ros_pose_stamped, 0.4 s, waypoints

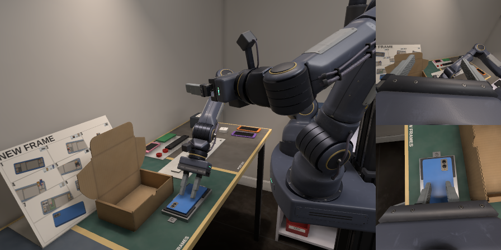R 460 187 40, 15 58 -80, 97 -25 0, 33. L 348 314 448, 69 -72 -7, -71 -70 10, 110. Camera 243 918 549, 26 -91 -32, -97 -26 -4
right_pose: {position: {x: 0.4597, y: 0.1866, z: 0.0400}, orientation: {x: -0.749, y: -0.581, z: -0.251, w: 0.194}}
right_gripper: {position: 0.0334}
left_pose: {position: {x: 0.3480, y: 0.3143, z: 0.4481}, orientation: {x: 0.688, y: -0.252, z: 0.612, w: 0.297}}
left_gripper: {position: 0.1100}

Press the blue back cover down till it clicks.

right_pose: {position: {x: 0.4604, y: 0.1862, z: 0.0359}, orientation: {x: -0.752, y: -0.582, z: -0.244, w: 0.191}}
right_gripper: {position: 0.0335}
left_pose: {position: {x: 0.3488, y: 0.3150, z: 0.4478}, orientation: {x: 0.688, y: -0.252, z: 0.613, w: 0.297}}
